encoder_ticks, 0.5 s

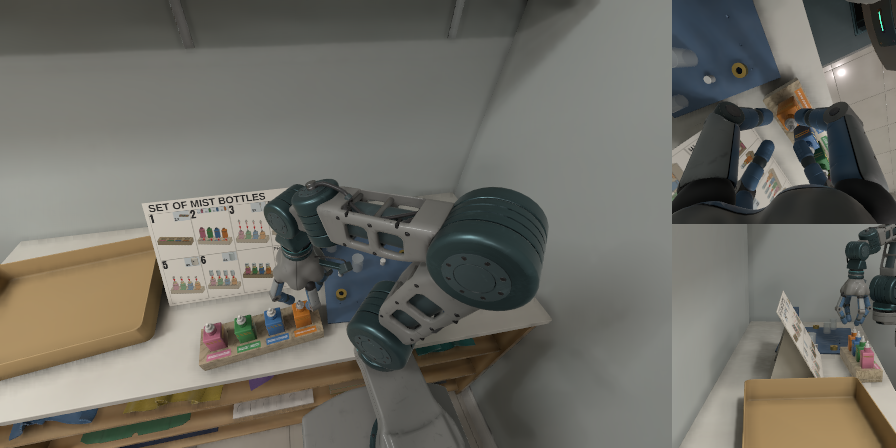R joints -6 -39 -24 139 2 63 -66, 375 162 158, 3 1 -100, -35 94 0, 46, tips 0 -33 157, 32 0 157, 0 32 157, -33 0 157. Torso joints 544. Base. Camera 20 149 719, 71 -13 -70, -18 -98 0
1976,1602,1774,3633,2069,2765,1292,46,0,-33,157,32,0,157,0,32,157,-33,0,157,544,0,0,2048

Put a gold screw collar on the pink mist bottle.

2139,1633,1883,3642,2049,2665,1044,47,0,-33,157,33,0,157,0,33,157,-32,0,157,544,0,0,2048
